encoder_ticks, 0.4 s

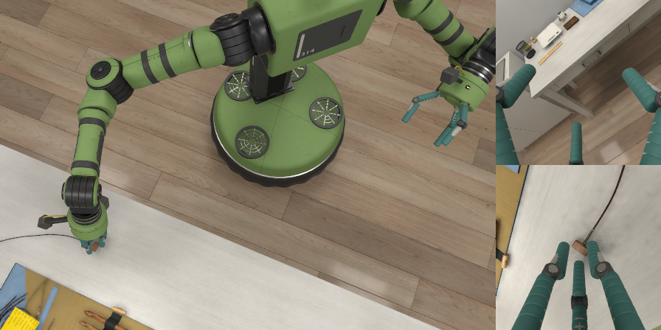R joints -45 71 60 86 65 -79 -127, 342 -702 26, 30 -31 -90, -93 -30 -21, 25. L joints 46 35 -7 133 -99 84 3, 443 81 247, 47 -80 -38, -87 -49 -6, 102. Torso joints 534. Camera 559 -385 1105, -23 10 -97, 38 92 1
1536,2858,2735,3021,2788,1150,607,25,2570,2442,1967,3561,922,3005,2081,102,534

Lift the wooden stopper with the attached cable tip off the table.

1537,2857,2713,3013,2789,1173,609,25,2571,2441,1965,3560,920,3005,2081,102,534
